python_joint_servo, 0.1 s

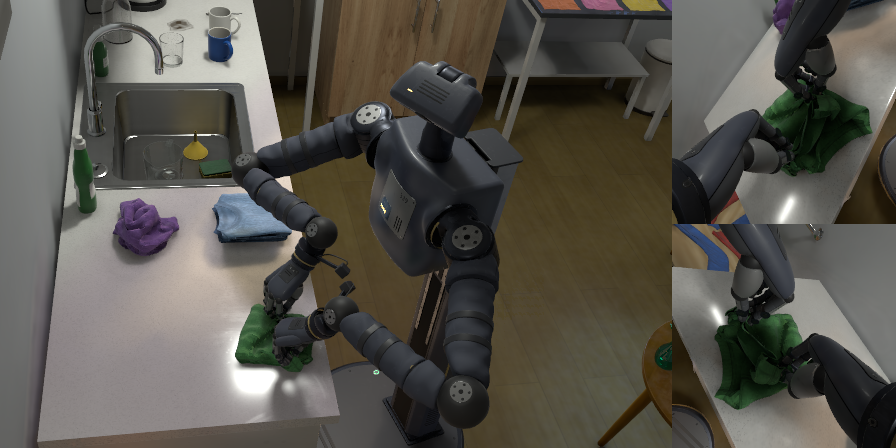R joints 62 22 -89 129 28 -96 84, 379 17 39, -2 -1 -100, 96 28 -2, 0, tips 12 53 118, 23 57 126, 2 59 126, -13 50 121, -28 52 110. L joints 65 60 -86 132 49 -55 36, 406 129 40, -2 1 -100, -72 70 2, 0, tips 16 -41 125, 22 -52 126, 4 -46 125, -13 -47 122, -27 -49 109. Torso joints 755. Base. Camera 917 1126 1434, -37 -65 -66, -91 41 11
right.servo_j([1.079, 0.377, -1.547, 2.245, 0.484, -1.681, 1.460])
right.gripper.move(0.000)
right.move_thumb(0.012, 0.053, 0.118)
right.move_index(0.023, 0.057, 0.126)
right.move_middle(0.002, 0.059, 0.126)
right.move_ring(-0.013, 0.050, 0.121)
right.move_little(-0.028, 0.052, 0.110)
left.servo_j([1.132, 1.043, -1.495, 2.308, 0.859, -0.956, 0.621])
left.gripper.move(0.000)
left.move_thumb(0.016, -0.041, 0.125)
left.move_index(0.022, -0.052, 0.126)
left.move_middle(0.004, -0.046, 0.125)
left.move_ring(-0.013, -0.047, 0.122)
left.move_little(-0.027, -0.049, 0.109)
torso.move(0.755)
base.move(0.000, 0.000, 0.000)

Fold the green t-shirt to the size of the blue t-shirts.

right.servo_j([1.081, 0.376, -1.543, 2.247, 0.489, -1.685, 1.460])
right.gripper.move(0.001)
right.move_thumb(0.020, 0.078, 0.102)
right.move_index(0.019, 0.030, 0.113)
right.move_middle(0.005, 0.045, 0.119)
left.servo_j([1.131, 1.048, -1.492, 2.314, 0.848, -0.954, 0.623])
left.move_thumb(0.022, -0.084, 0.097)
left.move_index(0.018, -0.024, 0.111)
left.move_middle(0.006, -0.035, 0.118)
left.move_ring(-0.013, -0.047, 0.121)
